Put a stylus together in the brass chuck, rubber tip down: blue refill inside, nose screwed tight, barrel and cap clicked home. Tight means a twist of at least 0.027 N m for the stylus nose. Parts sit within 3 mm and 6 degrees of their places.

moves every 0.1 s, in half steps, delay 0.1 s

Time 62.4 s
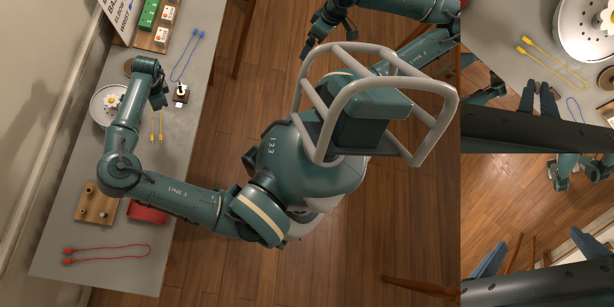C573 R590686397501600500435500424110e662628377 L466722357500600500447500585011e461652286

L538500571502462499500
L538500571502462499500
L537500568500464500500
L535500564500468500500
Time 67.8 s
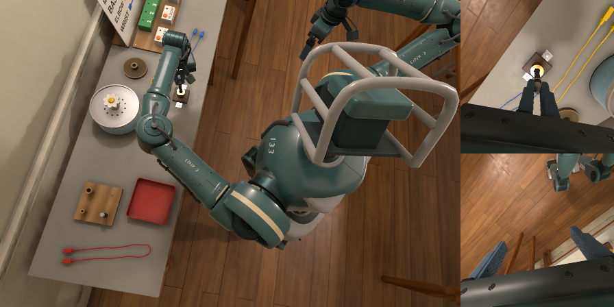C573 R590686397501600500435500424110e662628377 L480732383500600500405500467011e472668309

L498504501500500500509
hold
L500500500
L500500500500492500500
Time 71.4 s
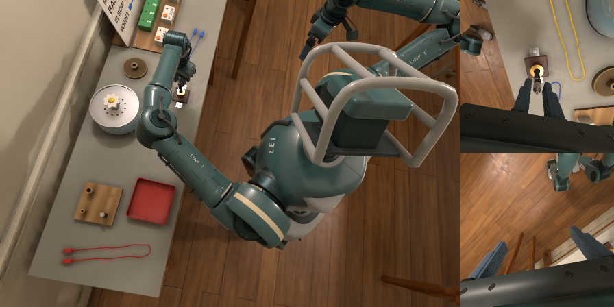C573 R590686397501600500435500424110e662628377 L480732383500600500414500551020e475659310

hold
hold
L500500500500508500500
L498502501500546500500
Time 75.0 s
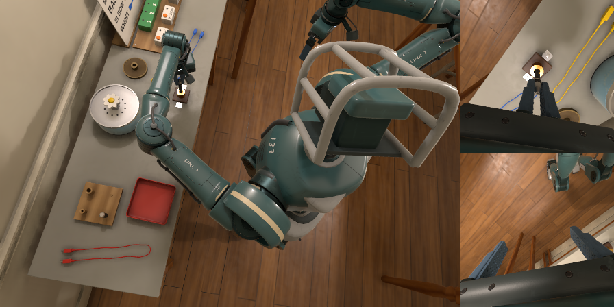C573 R590686397501600500435500424110e662628377 L480732383501600500405501468011e472669309

hold
hold
L500498500500492500500
L500498500500454500500
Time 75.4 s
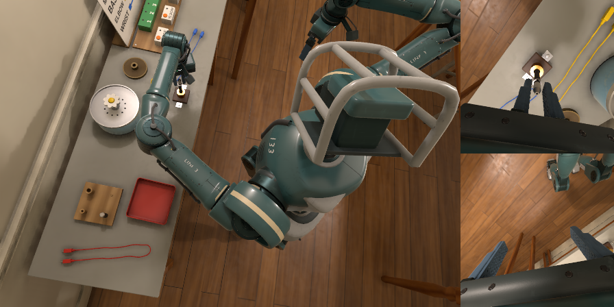C573 R590686397501600500435500424110e662628377 L480732383501600500406501467020e472669309

L500498500500412500500
L500498500500392500500
L500498500500388500500
L500500500500386500500
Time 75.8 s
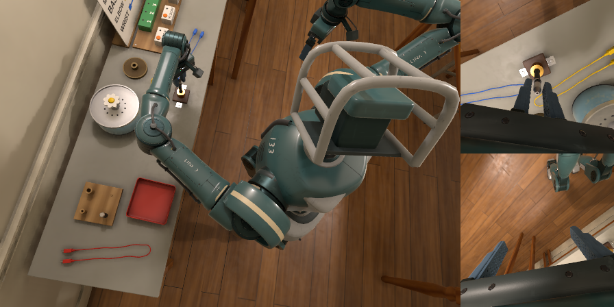C573 R590686397501600500435500424110e662628377 L480732383500600500443500418020e472668309

L500500500499386498500e503488501
Re500500500 L501500502499386498500
L500500500498386501500e503494501
L500500500500388500500
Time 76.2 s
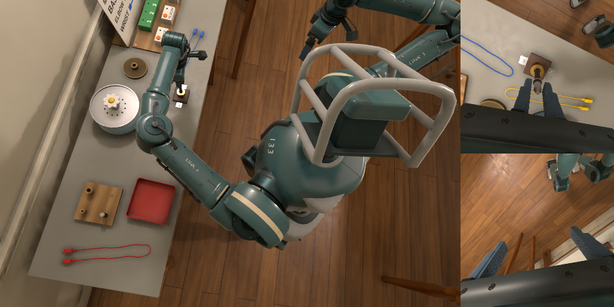C573 R590686397501600499435500424110e662628377 L480732383500600500513500401020e473666309

L500504500500388500500
L500498500500388500500
L502498499500386500500
L500500500500388500500
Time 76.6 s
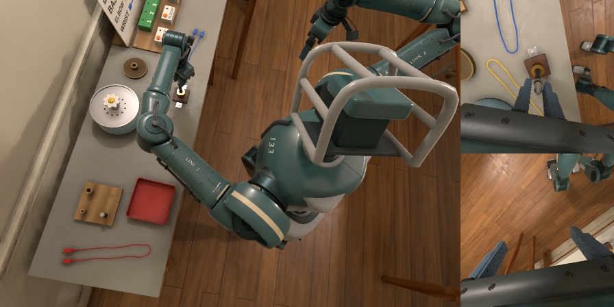C573 R590686397501600500435500424110e662628377 L480732383500600500588500452020e473666309

L500500500500388500500
L500500500500388500500
L500500500500386500500
L500500500499386498500
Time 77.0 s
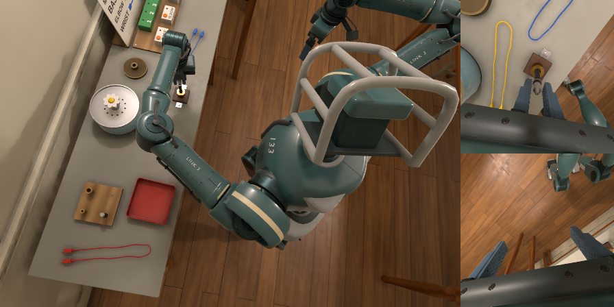C573 R590686397501600500435500424110e662628377 L480732383500600500595500532020e473665309

L500500500499388498500
L500500500500386500500e503486503
L500500500500388500500
L500500500500388500500
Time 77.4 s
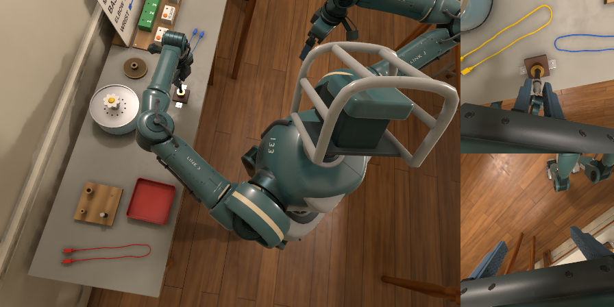C573 R590686397501600500435500424110e662628377 L480732383500600500549500587020e473663310

L500500500500386500500
L501500502500388500500
L500500500499388498500
L500500500499386498500
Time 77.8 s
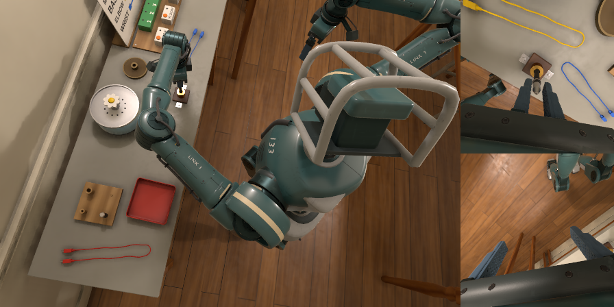C573 R590686397501600500435500424110e662628377 L480732383500600500460500591020e474661310

L500500500500394500500
L500500500498432501500
hold
hold
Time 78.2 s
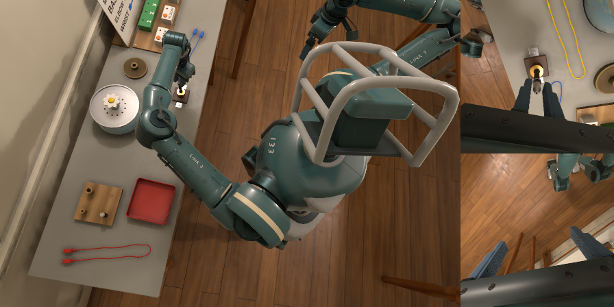C573 R590686397501600500435500424110e662628377 L480732383500600500414500551020e474660310

hold
L500500500502500499480
hold
L500500500500500500500
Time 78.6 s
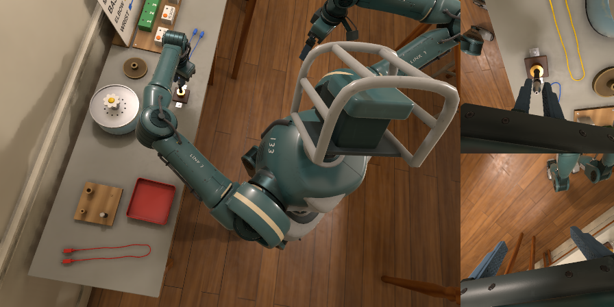C573 R590686397501600500435500424110e662628377 L480732383500600500414500551012e474660310

hold
L500500500500526500500
L500502500500570500500
L500502500501600502500
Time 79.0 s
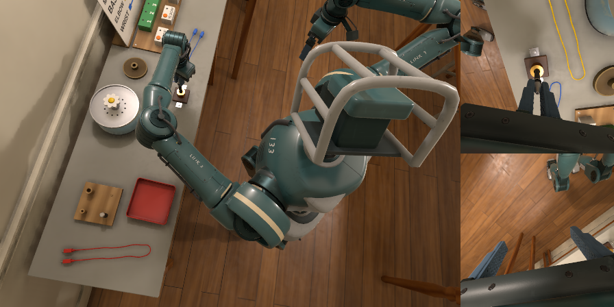C573 R590686397501600500435500424110e662628377 L480732383500600500418500557011e474660310

L500502500501610502500
L500502500500614500500
L500502500500614500500
L500502500500614500500
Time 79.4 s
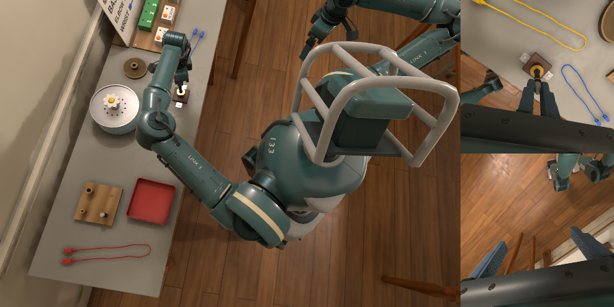C573 R590686397501600500435500424110e662628377 L480732383501600500492500600011e473663310

L500502500501614502500
L500502500501612502500
L500502500500612500500
L500502500500614500500
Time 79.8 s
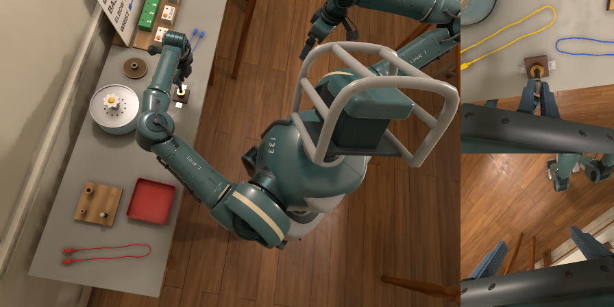C573 R590686397501600500435500424110e662628377 L480732383500600500568500573011e473664309

L500502500501614502500
L500502500501612502500
L498502501500612500500e501502502
L498502501500614500500
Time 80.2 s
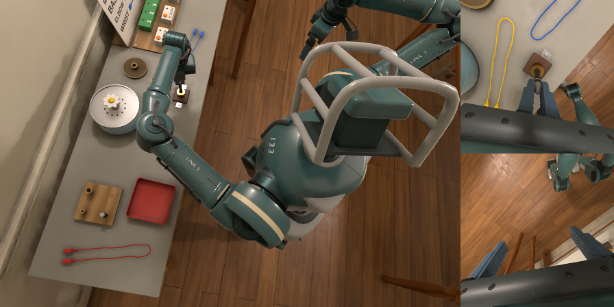C573 R590686397501600500435500424110e662628377 L480732383500600500600500509011e473666309

L500502500500614500500
L500502500501614502500
L500502500503612501500
L498502501500614500500
